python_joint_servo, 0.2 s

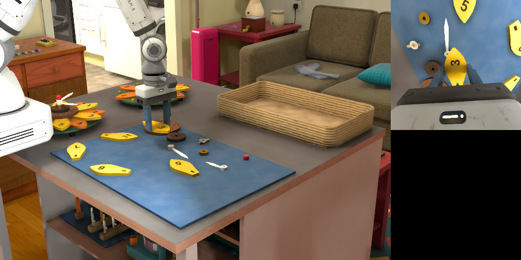R joints 42 33 123 -1 24 57, 384 -292 82, 0 -1 -100, -99 13 0, 52. Torso joints 546. Base. Camera -588 -1378 625, 67 65 -36, 69 -73 -2
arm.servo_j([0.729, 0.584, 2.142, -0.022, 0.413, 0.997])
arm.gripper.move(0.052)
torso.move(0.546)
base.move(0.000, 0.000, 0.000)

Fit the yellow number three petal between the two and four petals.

arm.servo_j([0.607, 0.591, 2.125, -0.004, 0.420, 1.120])
arm.gripper.move(0.042)
